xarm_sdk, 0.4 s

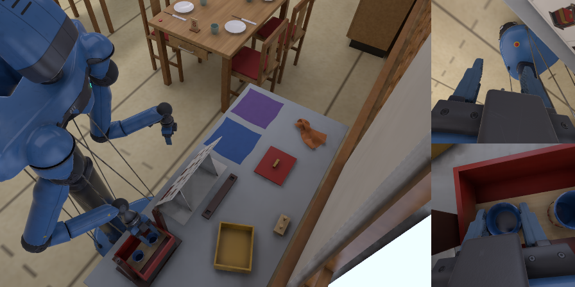R 263 -239 131, 56 -32 -76, -49 -87 0, 50. L 267 290 190, 0 0 -100, 1 -100 0, 60. Base. Camera 583 -676 1531, -4 58 -82, 100 7 0
right.set_servo_cartesian([262.9, -239.0, 130.9, 179.8, -40.4, -29.5])
right.set_gripper_position(450)
left.set_servo_cartesian([266.6, 290.2, 190.5, 179.9, 0.2, 0.4])
left.set_gripper_position(542)
base.move(0.0, 0.0, 0.0)

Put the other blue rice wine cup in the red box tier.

right.set_servo_cartesian([263.3, -239.0, 130.5, 179.7, -40.3, -29.5])
right.set_gripper_position(585)
left.set_servo_cartesian([267.1, 290.2, 190.6, 179.9, 0.2, 0.4])
base.move(0.1, 0.1, 0.0)
